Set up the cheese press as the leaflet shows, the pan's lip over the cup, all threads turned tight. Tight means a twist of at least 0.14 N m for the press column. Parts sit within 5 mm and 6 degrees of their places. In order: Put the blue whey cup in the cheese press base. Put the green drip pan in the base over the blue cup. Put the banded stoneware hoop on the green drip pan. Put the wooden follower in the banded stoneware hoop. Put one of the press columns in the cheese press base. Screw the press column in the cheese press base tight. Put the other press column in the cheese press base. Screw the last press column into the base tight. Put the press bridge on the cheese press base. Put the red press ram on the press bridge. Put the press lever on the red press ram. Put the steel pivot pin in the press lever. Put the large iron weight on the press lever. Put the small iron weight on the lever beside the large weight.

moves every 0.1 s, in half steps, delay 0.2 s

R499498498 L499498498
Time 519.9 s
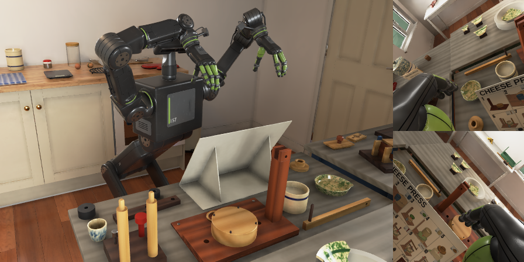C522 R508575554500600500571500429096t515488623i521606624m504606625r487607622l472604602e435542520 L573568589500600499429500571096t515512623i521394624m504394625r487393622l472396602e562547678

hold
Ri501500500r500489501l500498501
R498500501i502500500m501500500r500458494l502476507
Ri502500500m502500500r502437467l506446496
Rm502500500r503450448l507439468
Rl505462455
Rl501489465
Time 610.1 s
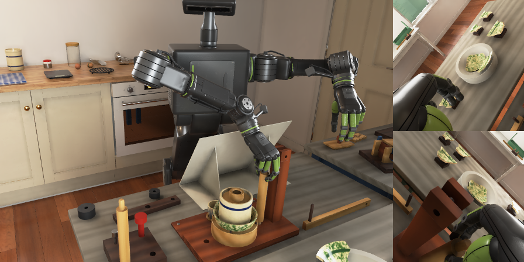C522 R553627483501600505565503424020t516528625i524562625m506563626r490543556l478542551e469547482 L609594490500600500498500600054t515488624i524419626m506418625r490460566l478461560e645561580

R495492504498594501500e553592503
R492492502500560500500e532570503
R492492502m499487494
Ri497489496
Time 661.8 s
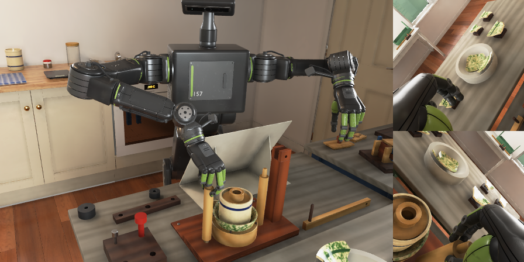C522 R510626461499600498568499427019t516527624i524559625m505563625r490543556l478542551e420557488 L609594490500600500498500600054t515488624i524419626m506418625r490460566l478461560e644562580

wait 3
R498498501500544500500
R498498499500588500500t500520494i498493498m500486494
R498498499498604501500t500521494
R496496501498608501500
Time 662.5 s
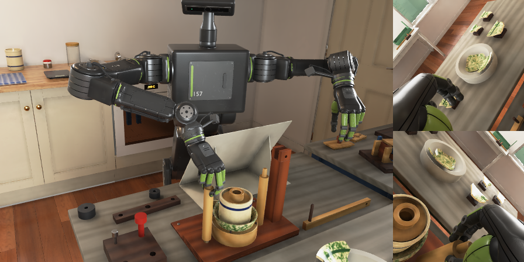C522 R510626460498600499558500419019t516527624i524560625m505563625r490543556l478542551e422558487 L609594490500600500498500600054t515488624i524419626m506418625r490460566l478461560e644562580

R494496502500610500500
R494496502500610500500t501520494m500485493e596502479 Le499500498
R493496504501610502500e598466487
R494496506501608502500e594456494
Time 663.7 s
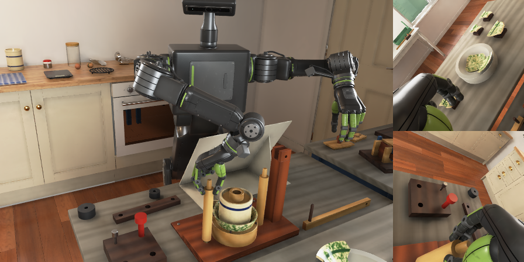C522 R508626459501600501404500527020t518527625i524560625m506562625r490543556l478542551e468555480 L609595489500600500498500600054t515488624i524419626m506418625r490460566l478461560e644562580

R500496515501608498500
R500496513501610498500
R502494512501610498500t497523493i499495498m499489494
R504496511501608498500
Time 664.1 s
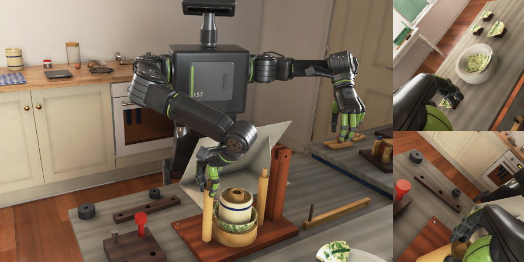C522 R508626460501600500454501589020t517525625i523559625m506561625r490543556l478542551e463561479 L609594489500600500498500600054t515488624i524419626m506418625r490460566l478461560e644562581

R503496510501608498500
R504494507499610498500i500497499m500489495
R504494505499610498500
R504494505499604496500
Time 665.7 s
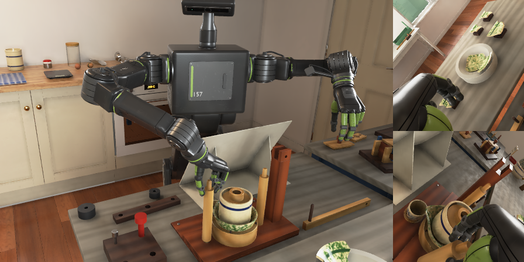C522 R509626460500600500579500562024t513524625i524561625m506564626r490543556l478542551e433561483 L609594490500600500498500600054t515488624i524419626m506418625r490460566l478461560e645562580

R501498502500394500500t502502500i499509500r500499504l500499503
R499496504500394500500i500502500m500501500r500497504l501498505
R499496504500392500500r500498504
R501496502500392500500
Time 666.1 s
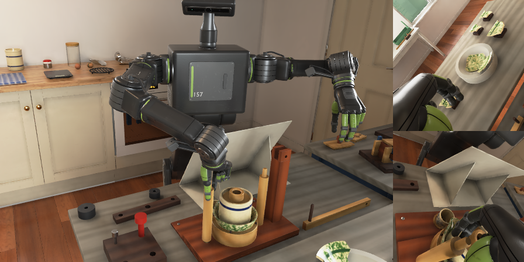C522 R509627459501600500515500599036t514521624i523572625m506571625r490541560l478540555e453564479 L610595489500600500498500600054t515488624i524419626m506418625r490460566l478461560e644562580

R501496502498392501500l500500502
R501496502498394501500r500501502e542466506
R499498502498394501500e533448507
R499498502500394500500
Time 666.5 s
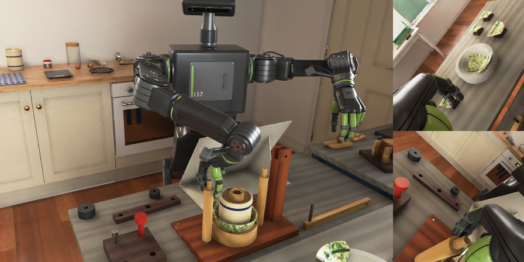C522 R510627460501600500438501578034t514522624i524571625m506571625r490539564l479539558e468562480 L610594490500600500498500600054t515488624i524419626m506418625r490460566l478461560e644562580

R499498502500394500500
R499496502500394500500i500499500
R499498502500394500500
R499498502500394500500e460474500
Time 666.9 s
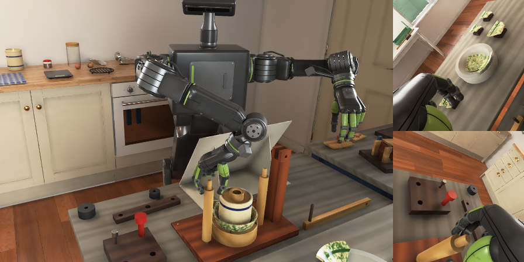C522 R510627460501600500400501498034t514522624i524572625m506571625r490540566l478539559e469550481 L609594490500600500498500600054t515488624i524419626m506418625r490460566l478461560e645562580

R497498503500394500500
R497498503500394500500
R496498501500394500500m500499500
R496496501498396501500
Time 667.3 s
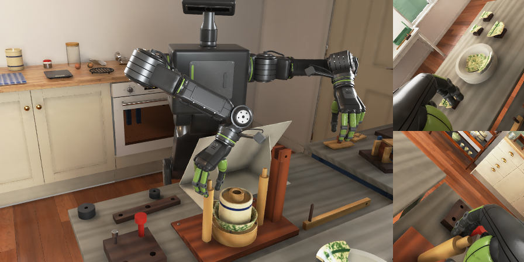C522 R510627460500600500426500433034t514522624i524571625m506572625r490540566l478539559e461545481 L609594490500600500498500600054t515488624i524419626m506418625r490460566l478461560e644561580

R496496501498394501500
R494498502500394500500
R494500500500394500500
R493500498500400500500e433484527
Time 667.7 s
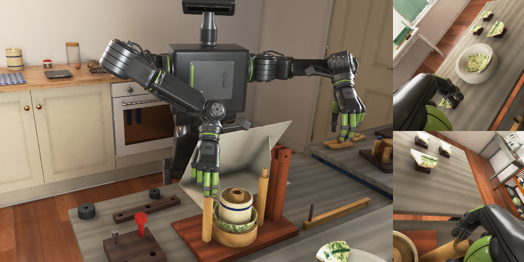C522 R510627461500600500498500400034t514522624i524571625m506571625r490540566l478539559e444541484 L609594490500600500498500600054t515488624i524419626m506418625r490460566l478461560e644561580

R495498497500436500500
R498496499499476498500
hold
R498498501
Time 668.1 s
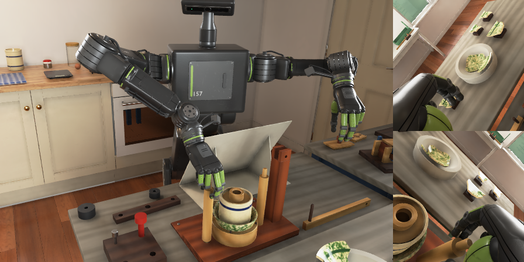C522 R509627461500600500561500421034t514522624i524571625m506571625r490540566l478539559e430538488 L609594490500600500498500600054t515488624i524419626m506418625r490460566l478461560e644562580

R498498501500502500500t501504500i500496500m500495500
Rt501510500i500491500
Rt500504500i500496500m500495500
Rt500499500i500495500m500495500
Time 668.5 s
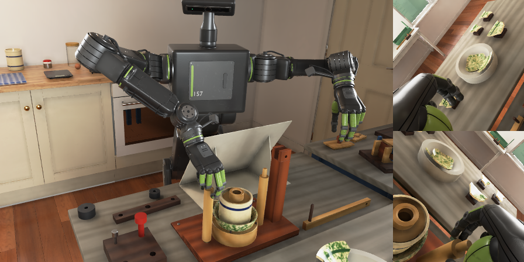C522 R509627461500600499563499422032t515523624i524570625m506570625r490540566l478539559e429538489 L610594490500600500498500600054t515488624i524419626m506418625r490460566l478461560e644562580

Rt500504499i499499500m500498499
Rt501513497i499495499m500495498r500500498l501500498
R497498503500506500500t501517496i499495498m500494497r500500497
R497498503500542500500i499494498l501501497
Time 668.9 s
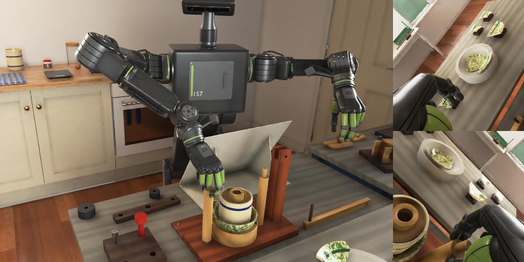C522 R509627460500600499562499422023t515526624i524564625m506565625r490540566l478539559e429538489 L609594490500600500498500600054t515488624i524419626m506418625r490460566l478461560e644562580

R501500502500584500500t502516496i499493498m499492497r500500497
R503498503499604498500t502516496i499492498m499491497r500500497l501500498e579514472
R503498503499608498500t502518495i499491498m499490497r500500497l500500498
R503498503500608500500t503519494i498490497m500489496r500500497l500500498
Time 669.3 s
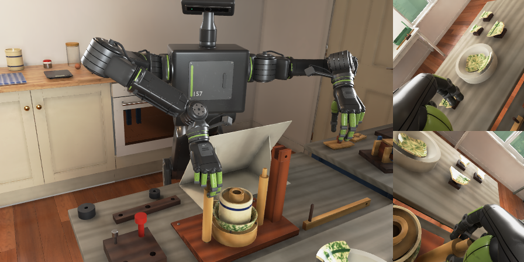C522 R509627461500600500515500401020t514529624i524563625m506566625r490540561l479540556e439541485 L609594490501600500498500600054t515488624i524419626m506418625r490460566l478461560e644561580

R501498504500608500500t504520493m500488495l500500498e594518486
R501498504500608500500r500501497l500501498
R502498506500608500500l500501498
R504500505502608499500m500487495l500501498
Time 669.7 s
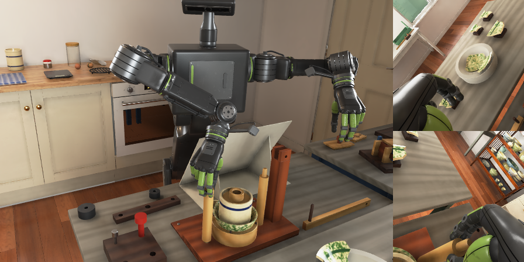C522 R509627460500600499446500416020t514530624i524563625m506566626r490540559l479540553e453544482 L609595489500600500498500600054t515488624i524419626m506418625r490460566l478461560e644561580

R504500505501608498500
R502498506501608498500t502517494i498488496r500501499l500501499
R502500506501610498500
R504500505501610498500
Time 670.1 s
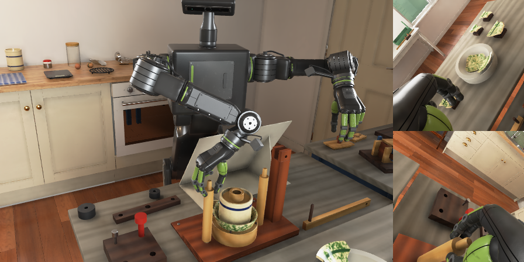C522 R509627459500600499402500483020t516531624i524564626m506566626r490541557l478541551e466552481 L609594489500600500498500600054t515488624i524419626m506418625r490460566l478461560e644561580

R502500506501608498500t499518494r499502499
R501500504501608498500
R501500504499608498500e480522496
R501500504499608496500
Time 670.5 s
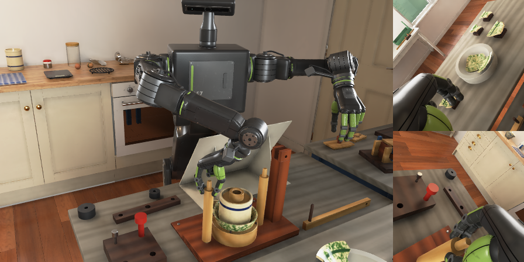C522 R509627459499600500427500569020t518530624i524564625m506565625r490543556l478542551e469561480 L609594489500600500498500600054t515488624i524419626m506418625r490460566l478461560e644561581

R501502504499610496500
R501502504499610496500
R501502502499610496500e412500500
R501502502499610498500t498520493i498491497m500490496
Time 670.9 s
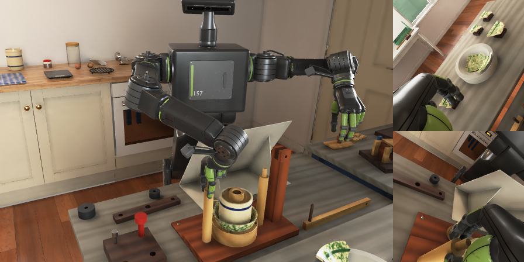C522 R509627459499600499491500600020t517529624i524563625m506564625r490543555l478542551e461564479 L609594490500600500498500600054t515488624i524419626m506418625r490460566l478461560e644561581

R499502502499610498500
R498502501497610497500
R498502501497606497500
R498502501499570496500
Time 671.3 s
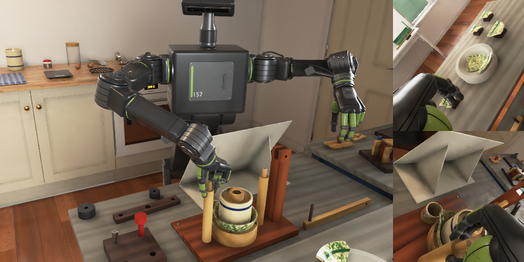C522 R509627460499600500567501575020t515528624i524562625m507564625r490543555l478542551e441563481 L609594490500600500498500600054t515488624i524419626m506418625r490460566l478461560e644562580

hold
R499500498
hold
R498498501500500500500t503521494
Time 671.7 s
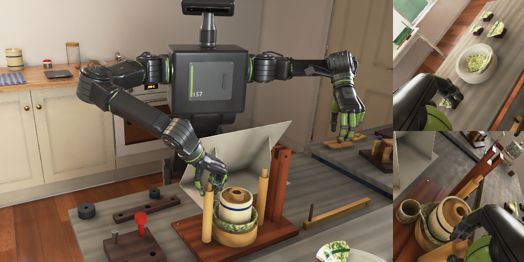C522 R509627460500600500591500542020t513529624i524561625m507565625r490543555l478542551e428560485 L609594490500600500498500600054t515488624i524419626m506418625r490460566l478461560e645562580

hold
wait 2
R498500501498494499500t503519494i498493498m499490496
R499502498498484499500t501509498i499497499m500495498
R499502498500456500500t500499500i500501500m500501500
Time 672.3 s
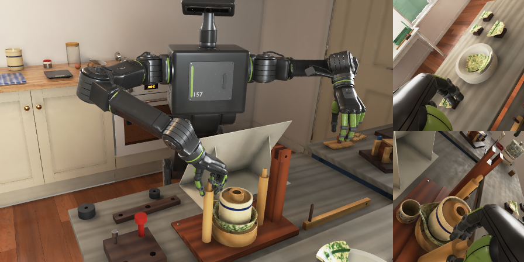C522 R509627460500600500590500543020t514529624i524562625m507565625r490543555l478542551e428560485 L609594490500600500498500600054t515488624i524419626m506418625r490460566l478461560e645562580

R499502498500424500500t499497500i500502500m501503500
R501502498500404500500t498495500i500504500m500504500
R502498499500396500500t499495500i500506500m500505500r500499502l500499501
R501496502500392500500t500497500i500506500r500498506l501498505
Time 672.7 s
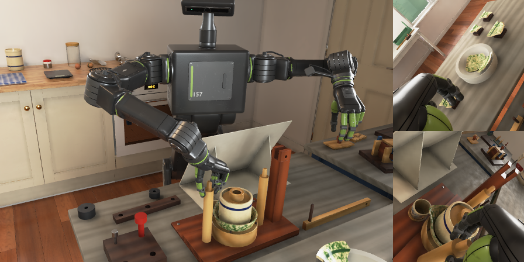C522 R509627460500600499572500569024t515527624i524564625m507566625r490543555l478542551e435563482 L609594490500600500498500600054t515488624i524419626m506418625r490460566l478461560e644562580

R501496504500392500500t501499500m500502500r500499504l500499503
R501496504501394502500i500501500r500497504l501498505
R501496502501394502500r500498504l501499504
R501498502500392500500
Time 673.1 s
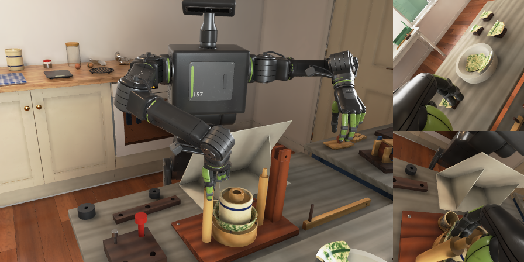C522 R510628459501600499501501600034t514523624i524571625m507571625r490541560l478540554e456564479 L610594489500600500498500600054t515488624i524419626m506418625r490460566l478461560e645562580

R501498502500394500500e546472507
R499496502500394500500r500500502l500500502e535456506
R499496504500394500500
R499496504500394500500r500501502
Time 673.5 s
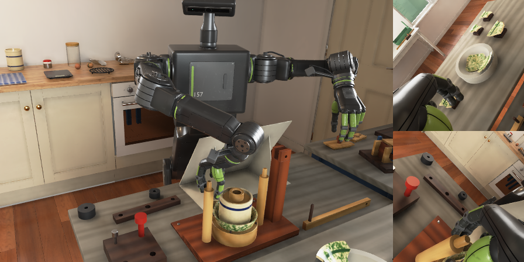C522 R510628459501600500428501570034t515523624i524571625m507571625r490539564l479539558e469561480 L610594490500600500498500600054t515488624i524419626m506418625r490460566l478461560e644562580

R499498502498396501500
R499498502500396500500i499499500
R497498505501394502500
R497496503500394500500m500499500
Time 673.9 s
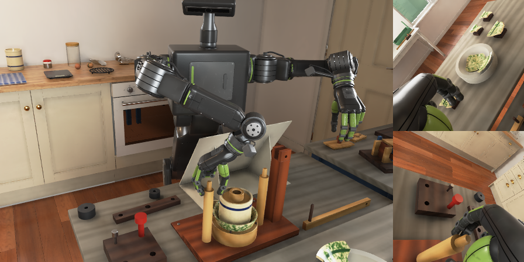C522 R510628460501600499400501496034t515523624i524572625m507571625r490540566l478539560e469552481 L609594490500600500498500600054t515488624i524419626m506418625r490460566l478461560e645562580

R499496502500396500500
R497498503500396500500
R494500502500396500500
R496498501500396500500
